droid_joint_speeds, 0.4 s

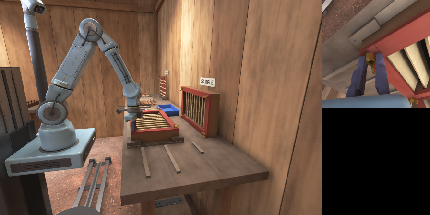R joints -12 24 -15 132 6 29 0, 426 -1 96, 0 0 -100, 37 93 0, 16. Torso joints 497. Base. Camera 403 -790 391, 21 95 -23, 98 -21 0

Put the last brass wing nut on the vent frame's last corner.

[-0.02, -0.01, -0.01, 0.00, -0.01, 0.02, 0.02, 0.39, 0.000, 0.000, 0.000, 0.000]
